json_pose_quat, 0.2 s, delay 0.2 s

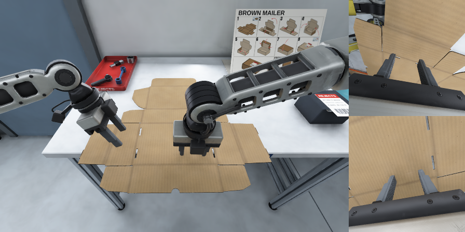R 363 -53 832, 13 0 -99, -3 -100 0, 53. L 407 166 852, -6 -35 -93, 99 7 -9, 53. Base. Head 0 45. Camera 121 0 1221, 70 0 -71, 0 -100 0
{"right": {"position": [0.363, -0.053, 0.832], "rotation": [0.001, 0.998, -0.015, 0.064], "gripper": 0.053}, "left": {"position": [0.407, 0.166, 0.852], "rotation": [0.100, 0.666, 0.723, -0.153], "gripper": 0.053}, "base": [0.000, 0.000, 0.000], "head": [0.002, 0.789]}

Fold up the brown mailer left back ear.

{"right": {"position": [0.339, -0.053, 0.832], "rotation": [0.001, 0.999, -0.006, 0.040]}, "left": {"position": [0.465, 0.195, 0.859], "rotation": [0.085, 0.506, 0.811, -0.280]}}
